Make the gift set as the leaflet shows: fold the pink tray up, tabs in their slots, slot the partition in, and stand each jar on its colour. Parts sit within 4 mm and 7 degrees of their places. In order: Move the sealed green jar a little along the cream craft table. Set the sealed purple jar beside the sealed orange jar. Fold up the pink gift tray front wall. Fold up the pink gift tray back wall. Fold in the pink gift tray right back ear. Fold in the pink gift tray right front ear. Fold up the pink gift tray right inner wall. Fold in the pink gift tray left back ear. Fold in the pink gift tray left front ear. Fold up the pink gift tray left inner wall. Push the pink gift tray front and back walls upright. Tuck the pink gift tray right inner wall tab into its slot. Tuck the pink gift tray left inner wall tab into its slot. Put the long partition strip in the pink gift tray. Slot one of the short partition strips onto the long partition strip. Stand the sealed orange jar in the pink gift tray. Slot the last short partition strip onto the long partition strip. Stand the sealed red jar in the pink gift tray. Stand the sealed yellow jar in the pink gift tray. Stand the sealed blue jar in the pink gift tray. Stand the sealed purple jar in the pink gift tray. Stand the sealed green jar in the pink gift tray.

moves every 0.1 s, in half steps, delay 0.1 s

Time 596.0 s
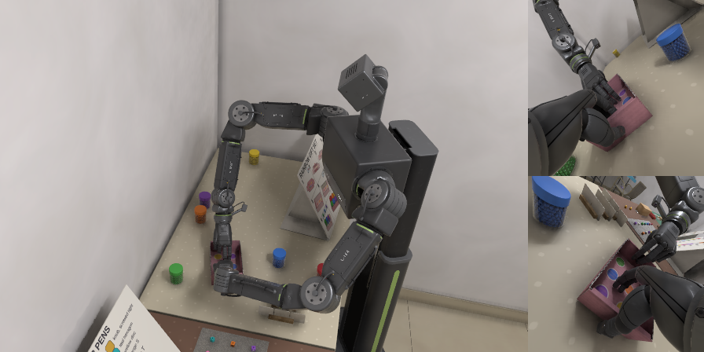C536 R486829586498600508510508401059t513503604i520575605m505575605r492534556l482533550e496725648 L489826552498597525510526404000t513466603i519453604m503453604r491464547l482465543e554771490

L500494502
Li497519491
Rm500511502 L500494502
Ri500500501
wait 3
L500504502
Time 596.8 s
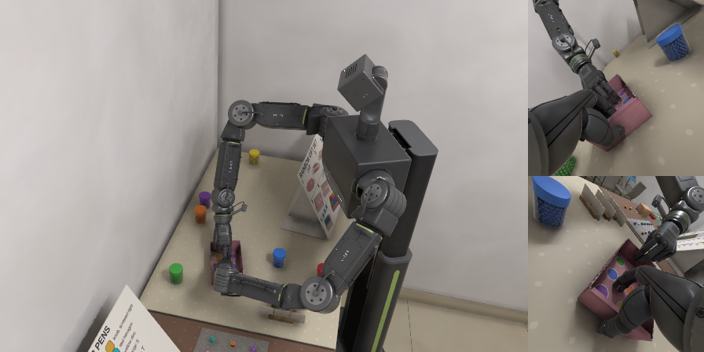C536 R486829586499600508510508401059t513503604i520575606m505576605r492534556l482533550e496725648 L489826552498597525510525404000t513466603i518453605m506453604r491464547l482465543e555771490

L500512502t504469481i498515493m498514493l500500499
Ri500500499 L500520502t502475487i499511495m499510495
L501526504t501480490i500509496m498508496
L500530502t501483492i501507497
L501532504t502486495i499508497m498507497
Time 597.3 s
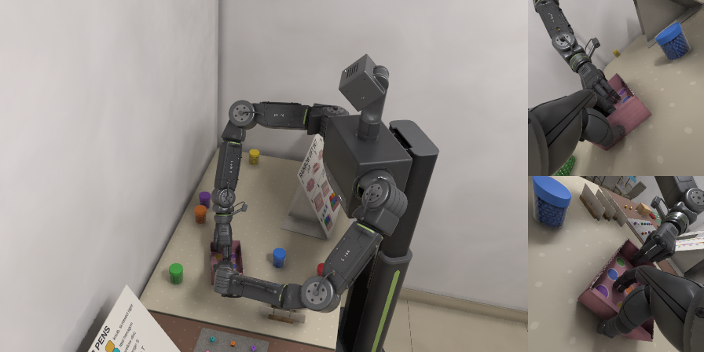C536 R486829586498600508510508401059t513503604i520575605m505575605r492534556l482533550e496725648 L489827552497597526510526404000t513465602i519452605m506452604r491464547l481465542e554772491

L501532504t502489496i499508497m499507497
Lt501490497
Lt501491497i499507498m499506498
hold
Lt501491497i499506498m499505498
Rm502511501
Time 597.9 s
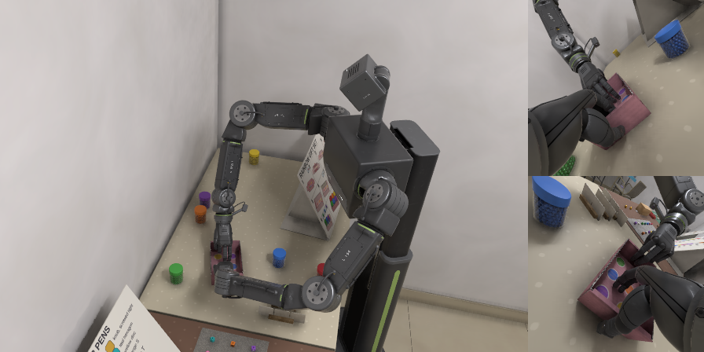C536 R486829586498600508510508401059t513503604i520575605m505575605r492534556l482533550e496725648 L488828552495596526510527404001t513466602i520452605m505452605r491464547l481465542e555772491

Lt501492498
hold
Rm502511501 L501524504
L501518504
L501510504
L501502504e495494497
L501498504t500496499i499503499m500502499
Lt500499500i500500501m500500501
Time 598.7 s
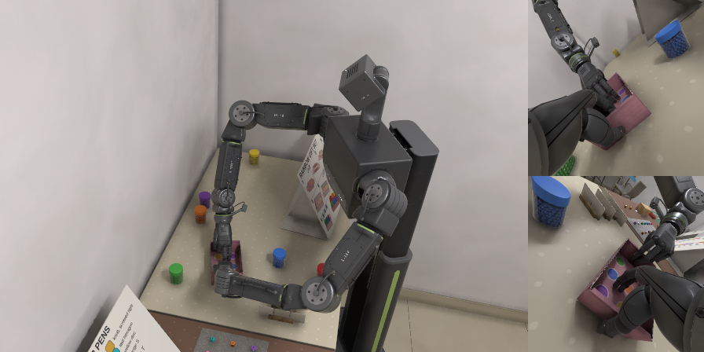C536 R486829586498600508510508401059t513503604i520575605m506575605r492534556l482533550e496725648 L488828552496597526510526404002t513467603i520452605m505452604r491464547l481465542e555772491

R503508503 L501498504t500501500i500499500m500499500
R503498503 L502498502t500501500i500498500m500498500
R503480503 L502496502t500501499i500497499m500497499
R504460501 Lt500501500i500497500m500497500
R504438499m500501500 L502484500t500503500i500495500m500496500
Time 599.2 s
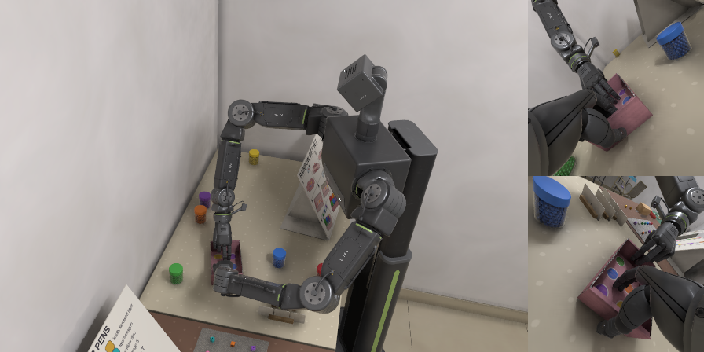C536 R486829587499600509510509401063t513503604i520575605m506582606r492534556l482533550e496724648 L488827552498597526510526404007t513470604i520450605m505450604r491464547l481465542e554771490

R504422499m499492499e504432507 L504464499t500508501i500492501m500493501r500501504l500500502
R502430502m499490499e505448511 L504446499t499508501i500493500r500501503l501502503
R502456502m499493499e505470511 L504436499t499507501r500502505l500501504
Re501494506 L516436488500504500500t500505500i500497500m500497500r500500503l500501502
L540442466496512501500t500503500r500499503l501502503
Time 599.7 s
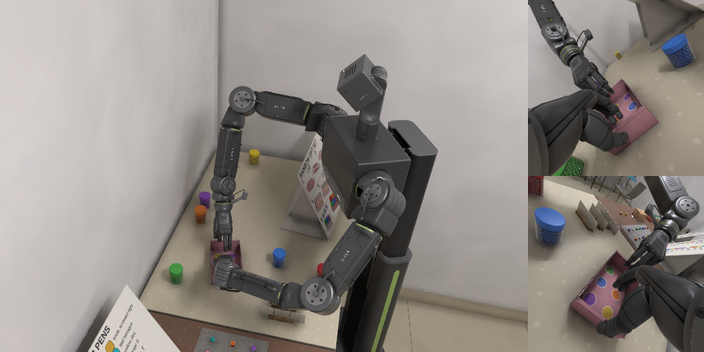C536 R486815587498599510510510401060t513503604i520575605m506576605r492534556l482533550e496711649 L489819552497597525510526404023t513478604i520442605m505442605r491465551l482467545e554768487

L563454443494516499500t500502500r500500502l501501503
L582470426494518499500r500500502
L590486418496516499500
L592498416496516499500r500500501l500500501
L592508416496516499500r500501501
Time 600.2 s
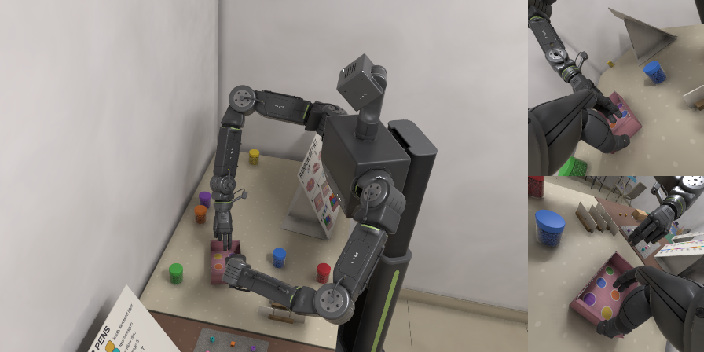C536 R486815587499599510510510401059t513503604i520575605m505576605r492534556l482533550e496711649 L501810541499598522501522402028t513481604i520440605m505440605r491465554l482468549e564763475

L590516416494516499500
L583528424494516499500
L570542437495516497500e543482474
L550544458498512498500
L529534475498508498500
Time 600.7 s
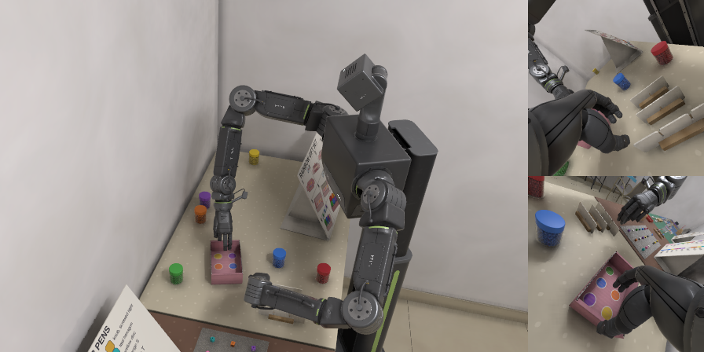C536 R486815587499599510510510401059t513503604i520575605m505576605r492534556l482533550e496711649 L519814524501598518490518402028t513481604i520440605m505440605r492466555l482468550e578757465

L514516489
hold
hold
L502500502
R502498500 L502500502
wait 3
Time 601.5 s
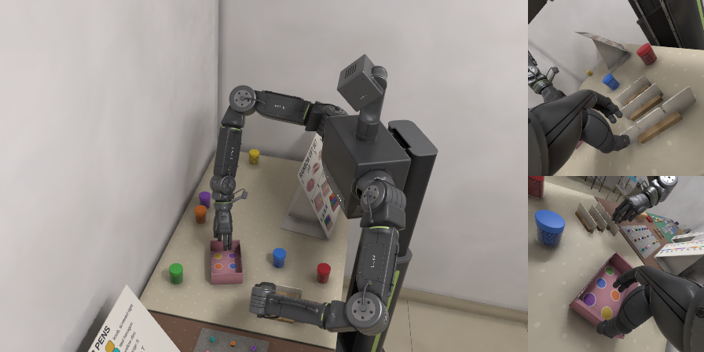C536 R486815586499599510510510401059t513503604i520575605m505576605r492534556l482533550e496711649 L522819521502598517487517402028t513481604i520440605m505440605r492466555l482468550e580757464

hold
R501500504 L503498503
hold
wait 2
R526488480487502499500t500503500i500496501m500497500 L504508501
R550480460477502497500t500508500i500490501m500492500 L505518503t500497500i500504500m500503500
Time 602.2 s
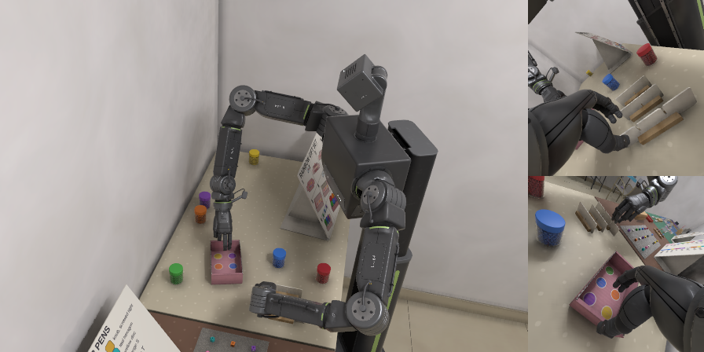C536 R486815587499599510510510401059t513503604i520575605m505576605r492534556l482533550e497712649 L523819521502598517487517402028t513481604i520440605m505440605r492466555l482468550e580757464

R576484438469504499500t500512500i500487500m500488500 L505532503t500495500i500506500m500505500
R586496427469504499500t500511500i500489500m500488500 L505540503t500495500i500506500
R594504417473506500500t500504500i500498500m500497500 L502532502500502500500t500495500i500506500m500505500
R596504415477508499500t501519496i499491498m500492497r500500498l500500499 Lt500496500i500506500m500505500
R600498414482512500500t500502500i500498500m500497500r499500500l500500501 Lt500496500i500506500m500505500
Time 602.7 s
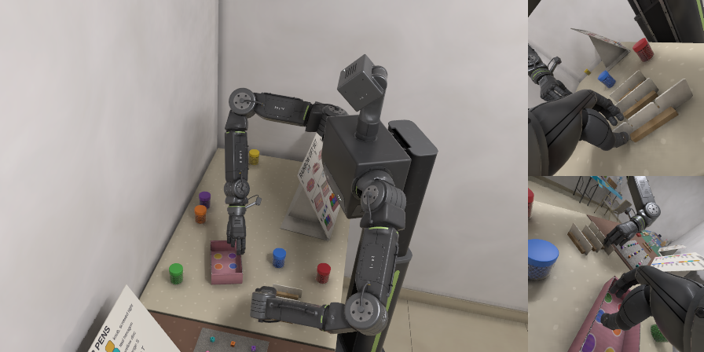C536 R500813574500600492507492401034t513515605i520562606m505563605r492534556l482533550e496714647 L523825522503598517486518403017t513476604i520447606m505446605r492466555l482468550e580760466

R598494414486516501500t500507499i500494499m500495499r499500500l501500500e492516408 Lt500496500i500506500m500505500
R598486414490522502500t499494502i501503501m500501502r500500501l500500501e496520409 Lt500496500i500506500m500505500
R596484417492526502500t500496501m500501501e500534416 Lt500495500i499506500m500505500
R589486423496532499500e505550423 Lt500495500m500505500
R579498433500536498500i500501500e509572439 Lt500495500m500505500
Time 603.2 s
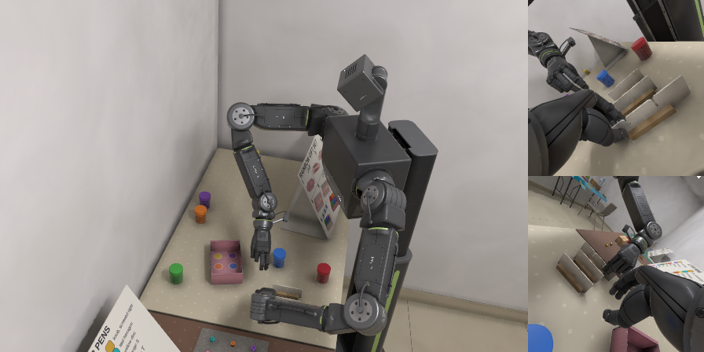C536 R520812555498598482495482402026t513520605i520559605m505560605r492534555l482533550e494717628 L523825521503598517486518403003t513470605i520455606m505453605r492466555l482468550e580760466

R560526450502534498500e512600464 Lt500492497i499506498m500503498
R542552468502526498500e518618490 Lt503476488i496514494m499510493r500500498l500499499
R523550485e515592505 Lt506463476i494521489m499517488l501500498
Re510552508 L501496504t507460471i492521487m499519486r500500497l501499498
L501490504t507459471i490521487m500519487l501499498
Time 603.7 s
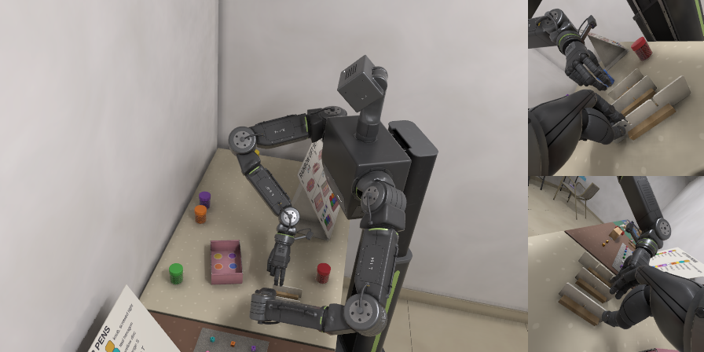C536 R532818544496599484473483405029t513519605i520560605m505560605r492534556l482533551e497738620 L523825521503598517486518403000t513466604i521459605m504457604r492466554l482467548e580760466

L503482503t507460472i492522487r500500498l501500498
L502478502i492523487r500500498l500500498
R501500504 L502478502r500500498l500500498
L500482502
L500486502t508461472i492523486r500500498l500500498
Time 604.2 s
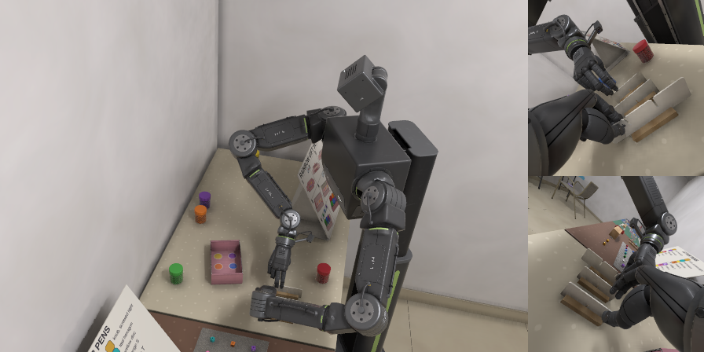C536 R533819544496599483473483405029t513519605i520560605m505560605r492534556l482533551e497738621 L523823521502598517486517403000t512466604i520458605m505457604r492466551l482467545e580759465

hold
hold
Lr500499498l500499499
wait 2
R502506502
R502516502t500504500i500497500m500497500e507526511
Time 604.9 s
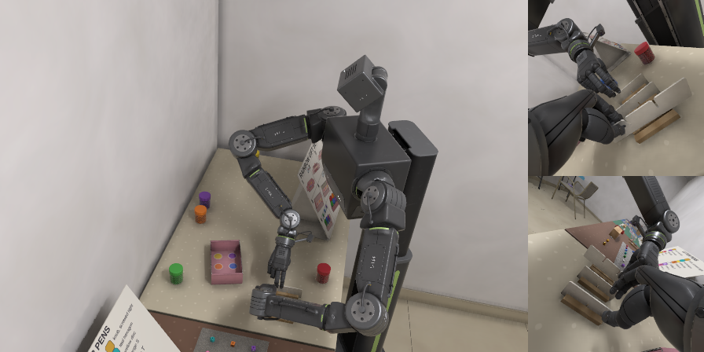C536 R532819544496599483473483405029t513519605i520560605m505560605r492534556l482533551e497738621 L523821521503598517486518403000t512466604i520459605m505457604r492465547l482466543e580758465

R502530502t500506500i500495500m500495500e513546520
R500538502t500506500i500495500m500495500e516558527
R502532502500502500500t500505500i500495500m500495500e515550523
R500518502t500505500i500495500m500495500e511534520
Rt500505500i500495500m500495500e508522517
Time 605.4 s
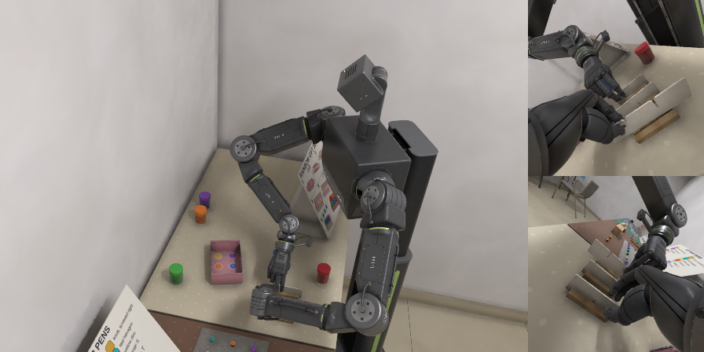C536 R533825544496599484473483405016t513525605i520554605m505554605r492534556l482533551e500748625 L523821521503598517486518403000t512466604i520459605m505457604r492465547l482466543e580758465

Rt500505500i500494500m500494500
Rt500505500i500494500m500494500
Rt500505500i500494500m500494500
Rt500506500i500494500m500494500
Rt500508497i499496498m500496498l500500499
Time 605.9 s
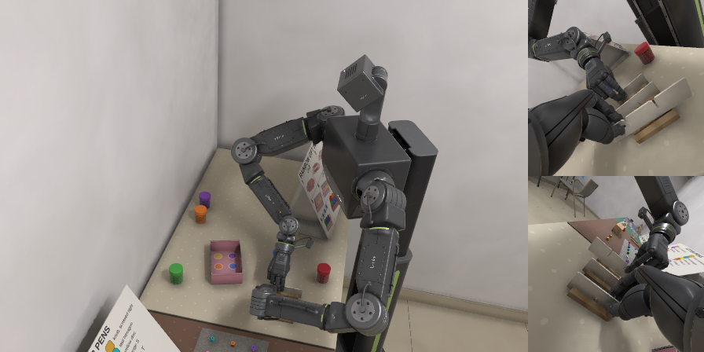C536 R533825544496599484473483405001t513532605i520546606m505546606r492534556l482533551e501749626 L523821521503598517486518403000t512466604i520459605m505457604r492465547l482466543e580758465

Rt503524488i497489494m499489493r500500498l501500498
Rt506537475i495483490m498482487
Rt507539471i494481489m497480486r500500497l501500498
Rt507539472i494480489m497479486l501500498
R500490502i494479488m497479485r500500498
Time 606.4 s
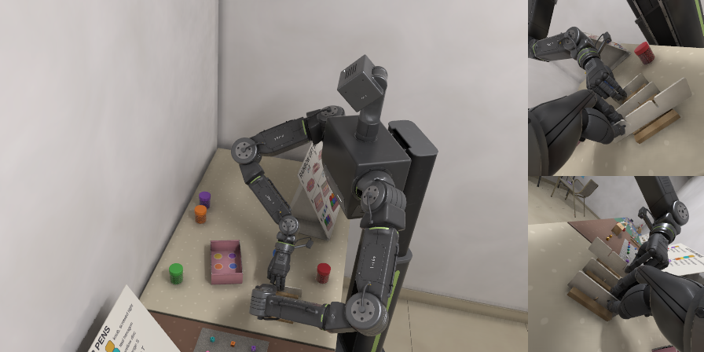C536 R533825544496599484473483405000t513536604i520543605m506544605r492534553l483533548e501749626 L523821521503598517486518403000t512466604i520459605m505457604r492465547l482466543e580758465

R500482502m498478485r500500498l500500498
R500478502r500500498l500500498
R502480502 Lt509460471r500499499l500499500
R502482502r500500498l500500498
R502486502
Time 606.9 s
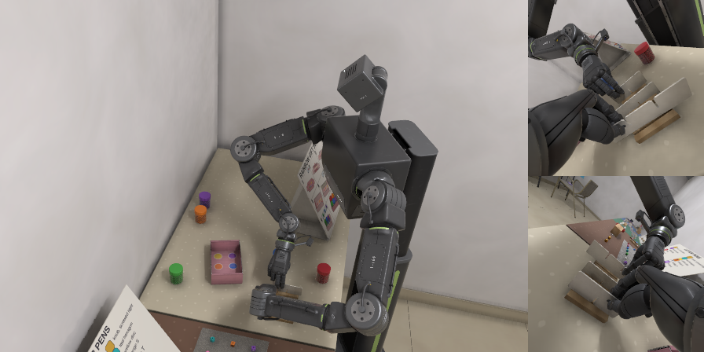C536 R533822544496599484473483405000t512536604i520543605m505544605r492533551l482533546e500748627 L523821521503598517486518403000t512466604i520459605m505457604r492465547l482465543e580758465

hold
Rr500501498l500501499
hold
hold
R500494502 L503494503
R500482502e500484502 L503482503e498482498
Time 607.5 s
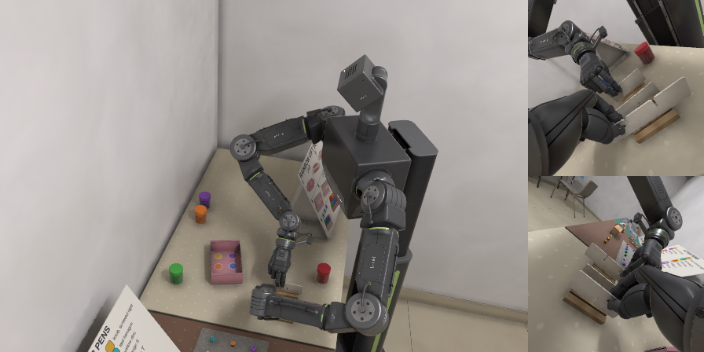C536 R533821544496599484473483405000t512536604i520543605m505544605r492534548l482534543e500747627 L523821521503598517486518403000t513466604i520459605m505457604r492464547l482465543e580758465

R500464502t507538473r499501499l500501499e500468502 L500464502e498464498
R500446502e498450502 L500446502e498450498
R503440503e498444502 L500440502e500446498
R503440503e498444500 L502438502e500446498
R502448502e500448500 L502446502e500450500
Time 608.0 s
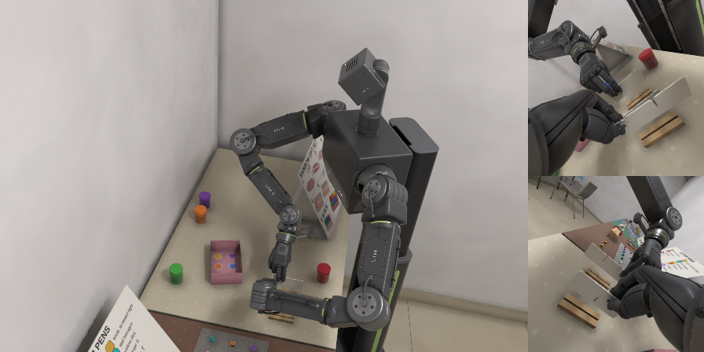C536 R533813544496599484473483405000t512536604i520543605m505544605r491535547l482535543e499740627 L523813521503598517486518403000t513466604i520459605m505457604r492464547l482465543e580751464

R500448502e500448500 L500448502e500450502
R500452502e502450500 L500452502e498450502
R500462502e502458500 L500462502e497456505
Re502474500
L503492503
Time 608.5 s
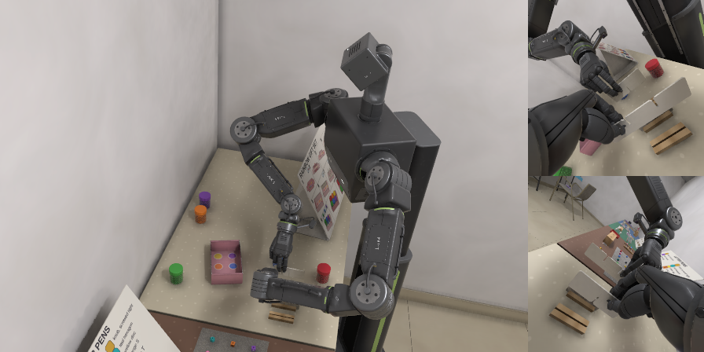C536 R533803544496599484473483405000t512536604i520543605m505544605r491535547l482535543e499729627 L523803521503598517486518403000t513466604i520459605m505457604r492464547l482465543e580740464

hold
Li491524485m498519488
hold
hold
B499500498
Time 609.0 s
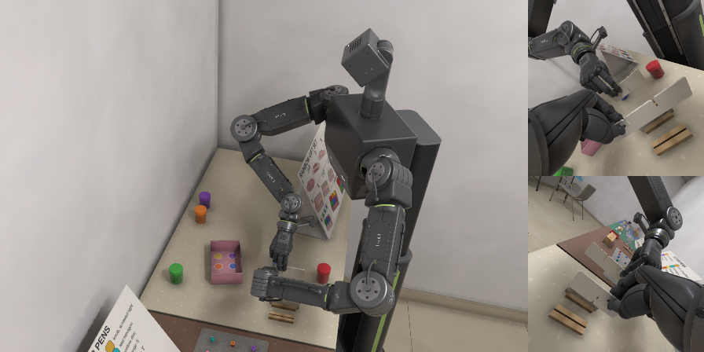C536 R532802544496599484473483405000t512536604i520543605m505544605r491535547l482535543e500728627 L523802521503598517486518403000t513466604i521459605m505457605r492464547l482465543e580739465

Rm498478484r500501500 B494499487
B489498473
B486497467
B489497476
hold
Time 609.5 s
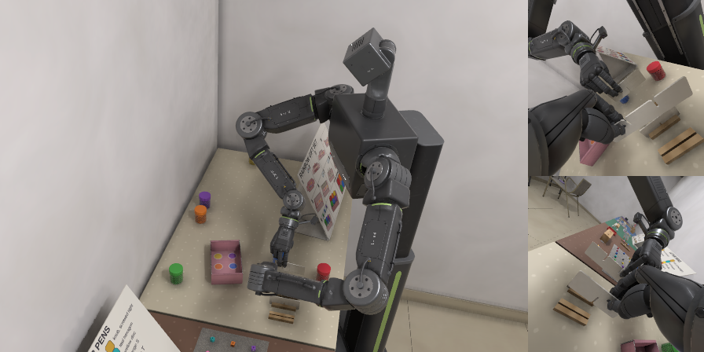C536 R534802550495599484467483407000t512536604i520543605m505544605r491536547l482535543e506728635 L523802527504598517480518404000t513466604i521459605m505457605r492464547l482465543e576739468

hold
R494500495500500500500
hold
hold
R508498506
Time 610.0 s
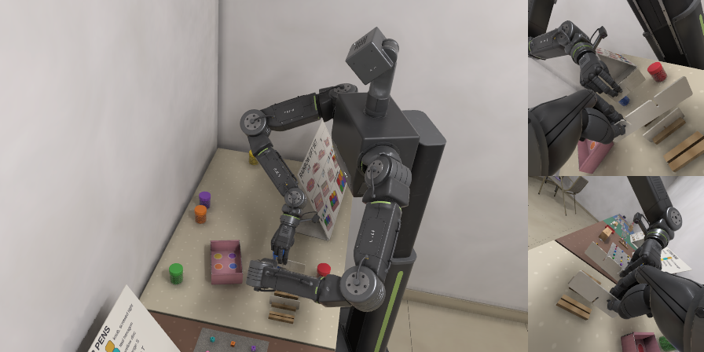C536 R533802551494599484465483408000t512536604i520543605m505544605r491536547l482535543e508728637 L522802529504598517478518404000t513466604i521459605m505457605r492464547l482465543e575739469

hold
hold
hold
hold
hold
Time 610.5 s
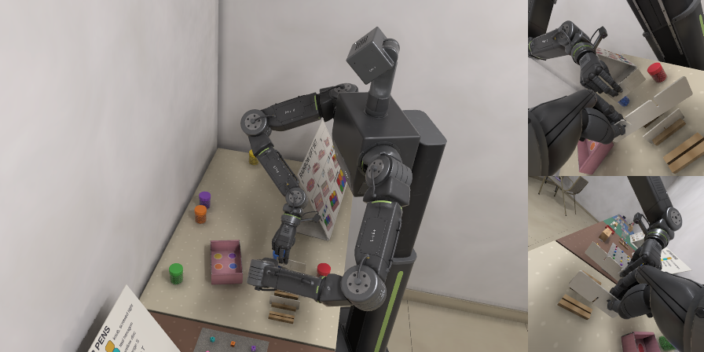C536 R534802552494598484465483408000t512536604i520543605m505544605r491536547l482535543e508728637 L523802530504598517478518404000t513466604i521459605m505457605r492464547l482465543e575739469

hold
R476506518500488500500
R448512535500476500500
R413516552500470500500
R397512559500472500500
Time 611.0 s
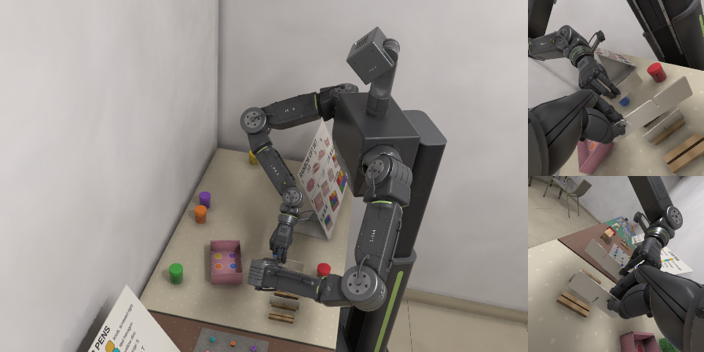C536 R531803554495599484470483406000t512536604i520543605m505544605r491536547l482535543e507726640 L523802529504598517478518404000t513466604i521459605m505457605r492464547l482465543e575739469

R385502563500476500500
R383492561500478500500 Lt510460471m498519487
R384482559500482500500
R384474557500482500500t508537473m498477483
R386468556500484500500
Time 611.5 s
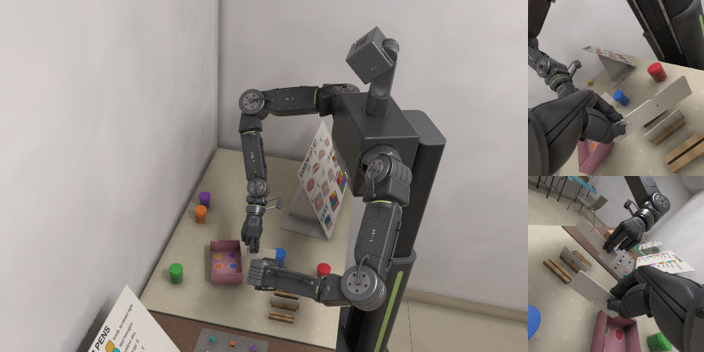C536 R508803566498598483488483402000t512536604i520543605m505544605r491536547l482535543e506715652 L523802530504598517478518404000t513466604i521459605m505457605r492464547l482465543e575739469

R387468554500482500500
R396476551500482500500e502486512
R409488543501484502500e501504502 L501498502500498500500
R440496531501490502500e499510498 L497494505499484498500
R469500516e498510494 L494492508497470499500
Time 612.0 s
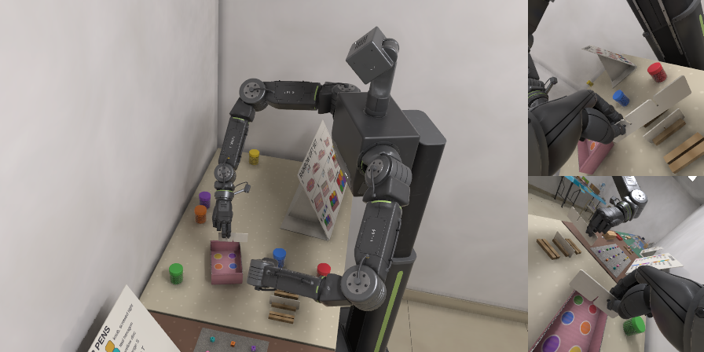C536 R483798577500598483502483402000t513536604i520544605m505544605r491536547l482535543e506710656 L523802530504598517479518404000t513466604i521459605m505457605r492464547l482465543e576739469

L491494511497458497500
L487500512495454497500
R504498501500500500500 L483506518496452495500
L477510522496452495500
L474512525496450495500
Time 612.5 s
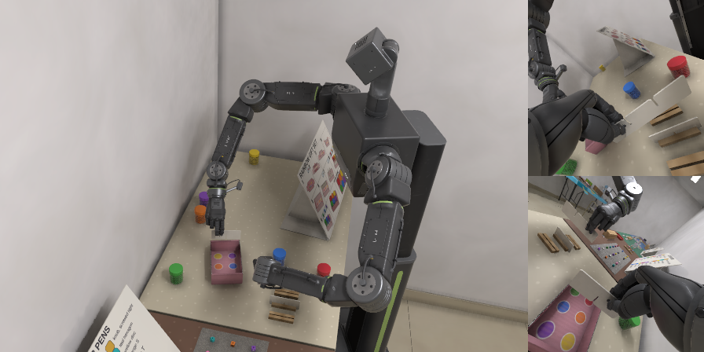C536 R480798578500598483503483402000t513536604i520544605m505544605r491536547l482535543e506710656 L520802532502599515509515402000t513466604i521459605m505457605r492464547l482465543e579738467

L470512526497452497500
L469512528499452496500
L468510531499452498500
L466510533499450498500
L466510533499450498500
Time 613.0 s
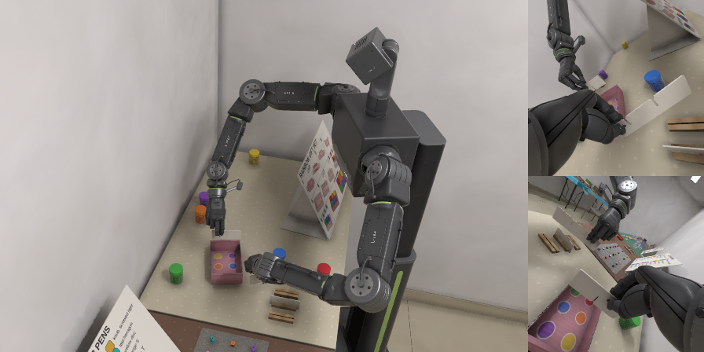C536 R480798578500598483503483402000t513536604i520544605m505544605r491536547l482535543e506710656 L514805537501599514540513409000t513466604i521459605m505457605r492464547l482465543e578740469

L465510536499450498500
L463508537500450500500
L463506537499450503500
Rt507537474 L464504538499450503500
L464502538499452503500
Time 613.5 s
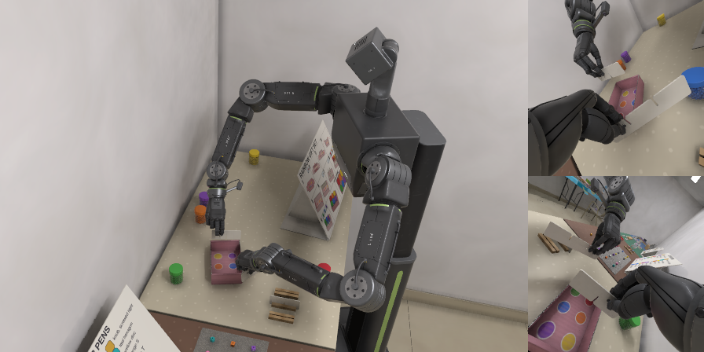C536 R480798578500598483503483402000t513536604i520544605m505544605r491536547l482535543e506710656 L505807544498599514570511430000t514466604i521459605m505457605r492464547l482465543e577748474

L464500538497450505500
L465498536497450505500
L467498535495450506500
L470498532495450506500
L472498532495450506500
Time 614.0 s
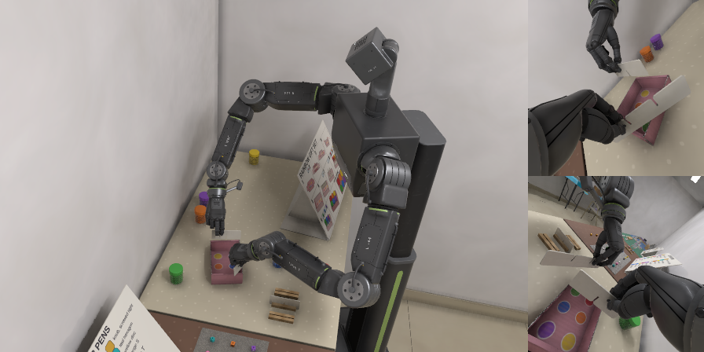C536 R480798578500598483503483402000t513536604i520544605m505544605r491536547l482535543e506710656 L497807552491599511590513458000t514466604i521459605m505457605r492464547l482465543e579761488

L473496529495450506500
L475498529494450506500
L479500527494450506500
L480502525494450506500
L484512522495456504500
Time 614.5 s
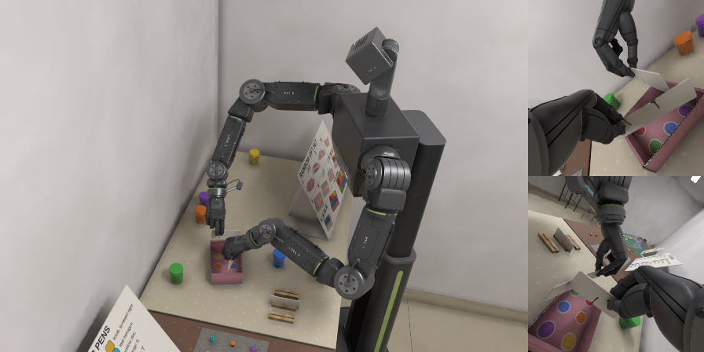C536 R480798578500598483503483402000t513536604i520543605m505544605r491536547l482535543e506710656 L491807558484599503599516496000t512466604i520460605m505456605r492464547l482465543e580773510

L487520519494462502500i492521487m498522485
R502500499 L491520513496474501500
Ri495480489m498477482 L496514508496484501500
Lt514460470i493518489m498524483
hold
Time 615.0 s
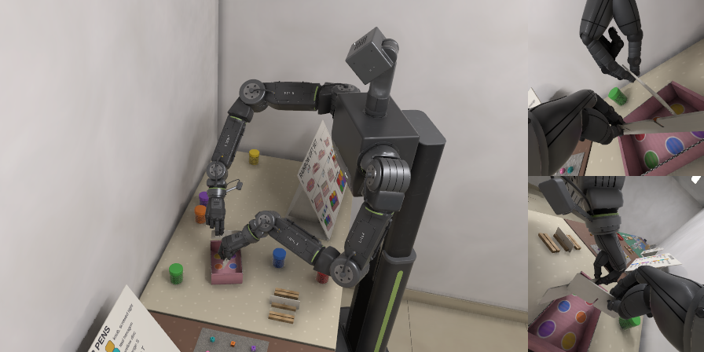C536 R480798578500598483503483402000t512536604i520543605m505544605r491536547l482535543e506710655 L488810561483598498597517516000t509466604i519463604m506454606r492464547l482465543e579775520

hold
hold
R499490498
R497482499
R497478499 Lt516459470i494517490m498525482
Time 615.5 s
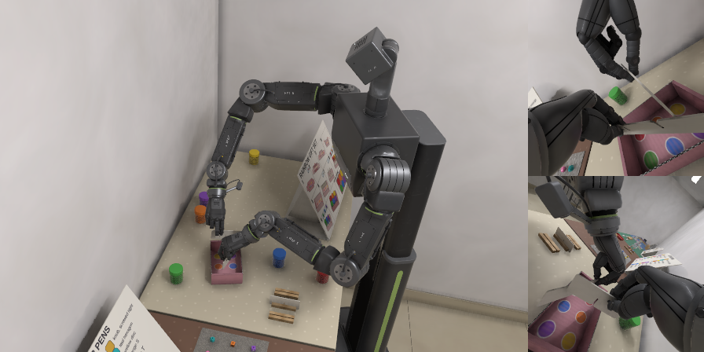C536 R480798578500598483503483402000t512536604i519543605m505544605r491536547l482535543e506710655 L488810561483598497597518516000t509466604i519463604m505454606r492464547l482465543e579775521

R497480499
R497484499 Li493519488
R498488501 Li493521487m498521484
R500492500i495479488 Li492523486m498519486
Lt509459470i491525485m499517488
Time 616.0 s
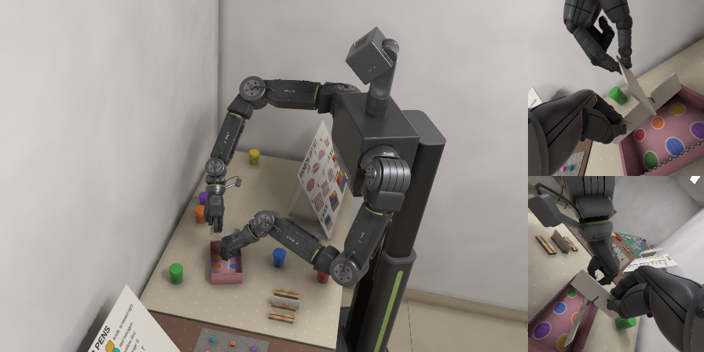C536 R479794578500598482503482402000t513536604i519544605m505543604r491536547l482535543e505707656 L488810561483598497597518517000t515466604i520458606m505459604r492464547l482465543e579775521

hold
hold
L500500500503512495500
L499500498503522489500
L497500499505532484500e471482459
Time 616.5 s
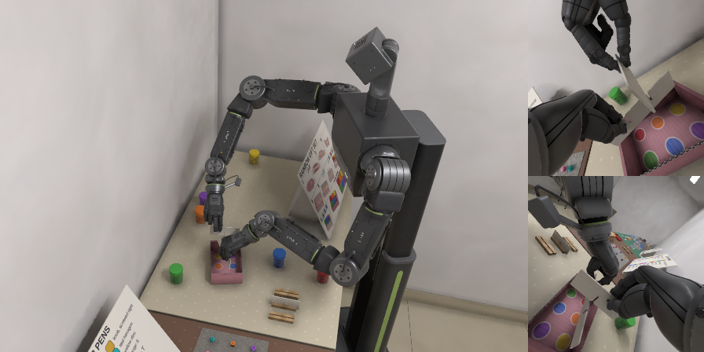C536 R479794578500598482503482402000t513536604i520544605m505543604r491536547l482535543e505706656 L488810561483599497597517516000t516466604i521458606m505459604r492464547l482465543e579775521

L497502499505532484500t507460470m499516489
L497510499505524488500
R504502499 L499518498
R504514501498498501500t506537475 L502526499
R505530503498494501500 L502532499
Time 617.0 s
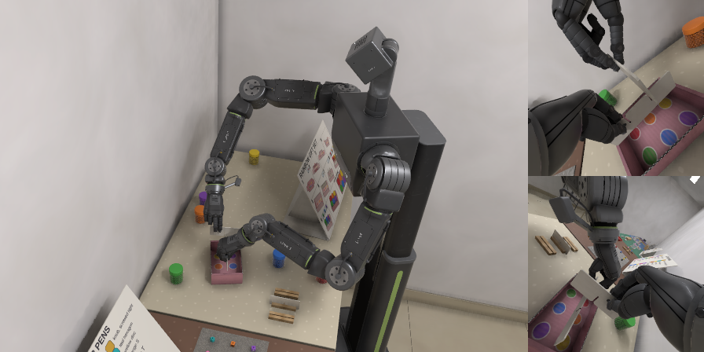C536 R479794578500598482503482402000t513536604i520544605m505543604r491536547l482535543e505706656 L487812561493600502600507497000t515466604i521457606m505459604r492464547l482465543e575772514

R505542503498492501500 L503540501
R504546501498492501500 L502548499
R504546501496492501500 L502548499
R504546501496492501500 L504540499
R505544503496492501500 L504524499
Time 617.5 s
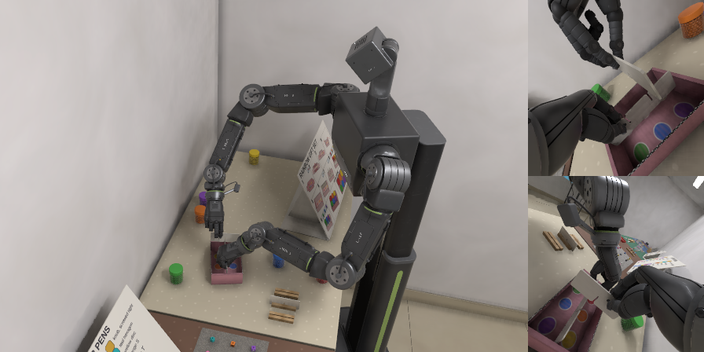C536 R479802578501598481508481402000t513535604i520544605m505543604r491536547l482535543e506715654 L487821561493600502600507497000t515466604i521457606m505459604r492464547l482465543e576773516

R505540503498494501500
R504528501498496501500 L502502499
R504518499
hold
Lt506460471m499516489
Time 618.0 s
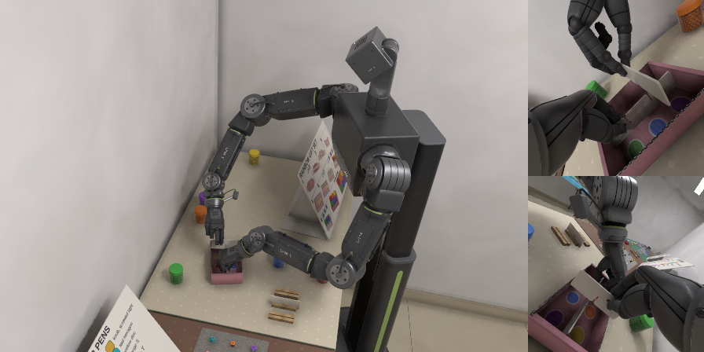C536 R480810578502598479512479403000t513535604i520544605m505543604r491536547l482535543e508722652 L487824561493600502600507497000t515466604i521457606m505459604r492464547l482465543e576773516

Rm498479484
hold
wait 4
L501498497
hold
Lt506460471i491526484m499515490
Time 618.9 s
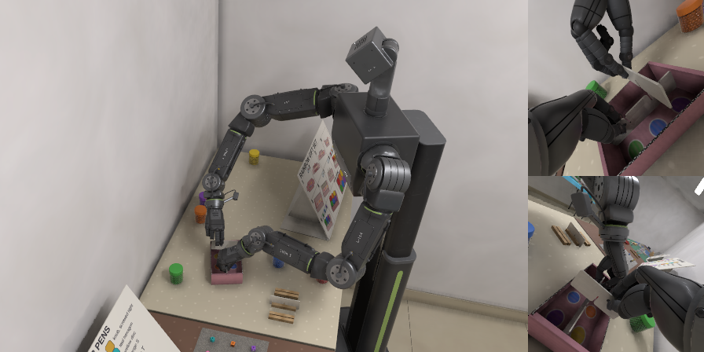C536 R480810578502598479512479403000t513535604i520544605m505543604r491536547l482535543e508723652 L487824561493600502600507497000t515466604i521457606m505459604r492464547l482465543e576773516

hold
R502498499500498500500
hold
R502504499 L502502499
R502516499501498497500 L502506499498500501500
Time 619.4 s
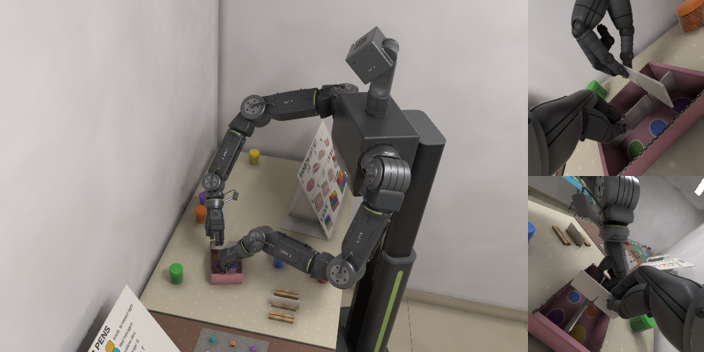C536 R480810578502598479513479403000t513535604i520544605m505543604r491536547l482535543e508723652 L487824561493600502600507497000t514466604i520457606m505459604r492464547l482465543e576773516

R502524499 L501508502
R502526499t505537475
R504526499
R502524499
R504524499 Lt502477489i496514494m499508496
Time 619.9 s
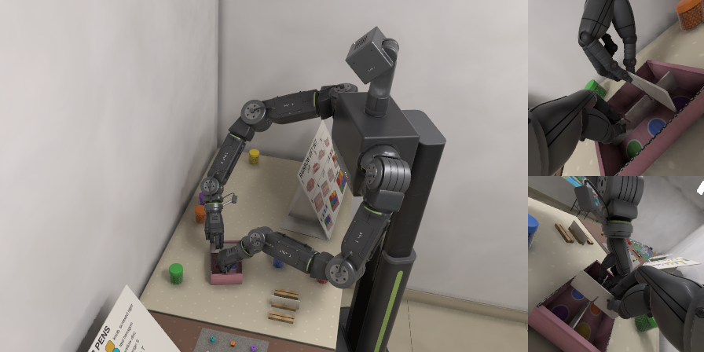C536 R480815578504598479514479403000t513535604i520544605m505543604r491536547l482535543e508727650 L487825561493600502600507497000t514466604i520457606m505459604r492464547l482465543e576773517

R502524499 L502500499500498500500t501500500i500501500m500501500
R502526499 Lt500501500i501499500m501499500
R502528499 Lt501501499i501499500
R502528499 Lt501501499i500498500m500498499
R503524501 Lt500501500i500497500m500497500
